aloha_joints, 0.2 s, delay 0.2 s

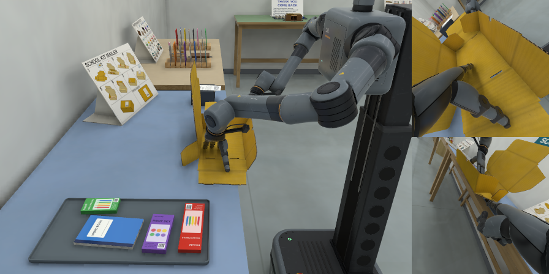R joints -16 82 -42 122 10 -1 36, 377 -250 825, 16 15 -98, 68 70 22, 0, tips 37 82 87, 33 142 97, 6 40 65, -13 37 60. L joints 46 62 -66 105 86 -51 -41, 517 161 854, 3 16 -99, -9 98 15, 96, tips 44 13 120, 34 -145 93, 6 -157 97, -22 -144 97. Torso joints 714. Base. Camera 547 1212 1470, 1 -90 -44, -100 -1 0
[0.806, 1.073, -1.152, 1.827, 1.502, -0.891, -0.717, 1.00, 0.044, 0.013, 0.120, 0.034, -0.145, 0.093, 0.006, -0.157, 0.097, -0.022, -0.144, 0.097, -0.271, 1.437, -0.726, 2.123, 0.171, -0.011, 0.620, 0.00, 0.037, 0.082, 0.087, 0.033, 0.142, 0.097, 0.006, 0.040, 0.065, -0.013, 0.037, 0.060, 0.714, 0.000, 0.000, 0.000]

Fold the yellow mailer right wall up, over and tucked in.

[0.812, 1.050, -1.179, 1.802, 1.473, -0.909, -0.709, 1.00, 0.043, 0.010, 0.122, 0.034, -0.146, 0.094, 0.006, -0.148, 0.107, -0.022, -0.147, 0.093, 0.110, 1.642, -1.035, 2.158, 0.253, 0.097, 0.687, 0.00, 0.037, 0.082, 0.088, 0.033, 0.146, 0.092, 0.006, 0.040, 0.066, -0.013, 0.037, 0.060, 0.714, 0.000, 0.000, 0.000]
